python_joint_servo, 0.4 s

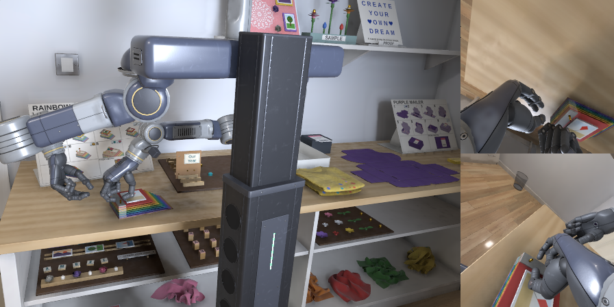R joints -8 56 -83 82 58 -54 -1, 299 221 42, -5 0 -100, 2 100 0, 9, tips 17 30 107, 18 63 108, 6 45 65, -10 42 58, -22 41 52. L joints 69 71 -95 80 93 -102 78, 357 301 72, -53 -72 -45, -3 -51 86, 10, tips 15 -34 125, 23 -59 125, 6 -59 125, -10 -40 66, -22 -40 59. Torso joints 581. Base. Camera -763 532 556, 79 -53 -30, -54 -84 6
right.servo_j([-0.143, 0.970, -1.450, 1.439, 1.021, -0.949, -0.020])
right.gripper.move(0.009)
right.move_thumb(0.017, 0.030, 0.107)
right.move_index(0.018, 0.063, 0.108)
right.move_middle(0.006, 0.045, 0.065)
right.move_ring(-0.010, 0.042, 0.058)
right.move_little(-0.022, 0.041, 0.052)
left.servo_j([1.208, 1.233, -1.662, 1.393, 1.619, -1.778, 1.359])
left.gripper.move(0.010)
left.move_thumb(0.015, -0.034, 0.125)
left.move_index(0.023, -0.059, 0.125)
left.move_middle(0.006, -0.059, 0.125)
left.move_ring(-0.010, -0.040, 0.066)
left.move_little(-0.022, -0.040, 0.059)
torso.move(0.581)
base.move(0.000, 0.000, 0.000)

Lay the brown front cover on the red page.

right.servo_j([-0.146, 1.034, -1.428, 1.486, 1.058, -1.002, 0.024])
right.gripper.move(0.018)
right.move_thumb(0.016, 0.024, 0.106)
right.move_index(0.017, 0.070, 0.108)
right.move_middle(0.006, 0.044, 0.072)
right.move_ring(-0.010, 0.041, 0.061)
right.move_little(-0.022, 0.041, 0.055)
left.move_thumb(0.015, -0.034, 0.124)
left.move_ring(-0.010, -0.040, 0.065)
